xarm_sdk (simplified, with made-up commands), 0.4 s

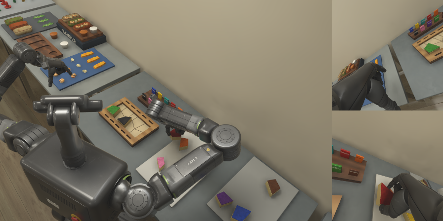R 451 -146 87, 0 0 -100, 73 -68 0, 29, tips 15 16 125, 15 75 125, 6 43 64, -10 41 57, -21 41 52. L 391 469 179, 0 0 -100, -98 18 0, 72, tips 15 12 123, 15 -106 124, 6 -43 74, -10 -40 66, -21 -39 60. Base. Camera -226 -393 986, 63 28 -73, 47 -88 6
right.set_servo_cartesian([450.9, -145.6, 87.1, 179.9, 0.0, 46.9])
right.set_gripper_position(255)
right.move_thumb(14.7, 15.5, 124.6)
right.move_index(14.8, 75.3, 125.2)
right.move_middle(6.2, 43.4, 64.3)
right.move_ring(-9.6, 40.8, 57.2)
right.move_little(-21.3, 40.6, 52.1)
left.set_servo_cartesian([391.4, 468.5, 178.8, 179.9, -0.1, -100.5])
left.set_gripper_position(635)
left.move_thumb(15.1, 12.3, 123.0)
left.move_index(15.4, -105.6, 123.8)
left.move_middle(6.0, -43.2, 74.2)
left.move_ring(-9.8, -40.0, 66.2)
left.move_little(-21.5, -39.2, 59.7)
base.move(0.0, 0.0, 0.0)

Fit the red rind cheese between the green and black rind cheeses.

right.set_servo_cartesian([447.5, -13.2, 86.9, 180.0, -0.2, 54.9])
right.set_gripper_position(125)
right.move_thumb(15.1, 26.1, 123.5)
right.move_index(15.9, 65.1, 123.4)
right.move_middle(6.2, 44.4, 62.6)
right.move_ring(-10.6, 42.4, 55.7)
right.move_little(-21.3, 41.6, 51.3)
left.set_servo_cartesian([391.3, 468.5, 178.8, 179.9, -0.1, -100.5])
left.set_gripper_position(633)
left.move_thumb(15.0, 12.0, 123.1)
left.move_index(15.5, -105.7, 124.1)
left.move_middle(5.9, -43.0, 74.8)
left.move_ring(-9.8, -40.3, 66.1)
left.move_little(-21.3, -39.2, 59.7)
base.move(-0.1, -0.2, 0.0)
